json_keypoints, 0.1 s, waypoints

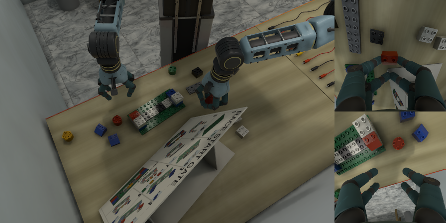R 241 -259 82, 0 0 -100, 12 -99 0, 50, tips 18 -33 131, 19 33 131, -19 33 131, -19 -33 131. L 293 42 67, 8 -12 -99, 82 57 0, 25, tips 19 19 130, 19 -22 131, -19 -5 126, -19 5 126. Base. Camera 715 -125 792, -48 3 -88, 6 100 0
{"right": {"points": [240.8, -259.3, 202.2, 236.6, -224.6, 82.1, 245.3, -294.2, 82.2], "thumb": [18.1, -32.9, 130.5], "index": [18.6, 33.4, 130.7], "middle": [-18.6, 32.5, 131.2], "ring": [-18.6, -32.8, 130.7]}, "left": {"points": [283.1, 56.2, 185.8, 311.2, 54.8, 67.0, 274.6, 29.1, 67.1], "thumb": [18.6, 18.8, 130.2], "index": [18.6, -22.2, 131.1], "middle": [-18.6, -5.0, 126.1], "ring": [-18.6, 5.3, 126.1]}, "base": [0.0, 0.0, 0.000]}

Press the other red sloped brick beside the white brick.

{"right": {"points": [241.0, -259.1, 202.2, 236.8, -224.5, 82.2, 245.4, -293.8, 82.2], "index": [18.6, 33.8, 130.6], "middle": [-18.6, 31.1, 130.8], "ring": [-18.6, -33.1, 130.8]}, "left": {"points": [261.5, 9.4, 207.9, 276.5, -7.6, 89.1, 246.3, -8.0, 89.1], "thumb": [18.6, -3.2, 121.2], "index": [18.6, 12.8, 114.1], "middle": [-18.6, 12.0, 116.1], "ring": [-18.6, -11.7, 116.2]}, "base": [0.4, 0.2, 0.000]}
